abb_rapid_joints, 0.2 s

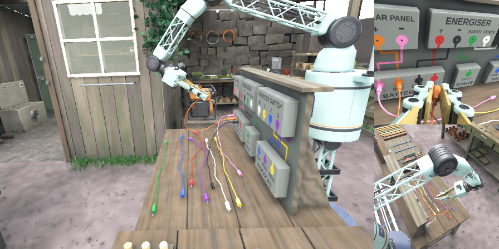R joints 8 66 76 13 96 8, 689 -18 271, -79 34 -51, 39 92 2, 13. Torso joints 331. Camera 757 1141 494, 2 -95 -32, -100 -1 -4
MoveAbsJ [8.2,65.7,76.3,13.2,96.5,7.9], vmax, fine, tool0;
g_MoveTo 13.3;
Set_torso [330.7];

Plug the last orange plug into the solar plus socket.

MoveAbsJ [7.2,63.7,79.5,1.5,96.8,0.8], vmax, fine, tool0;
g_MoveTo 0.0;
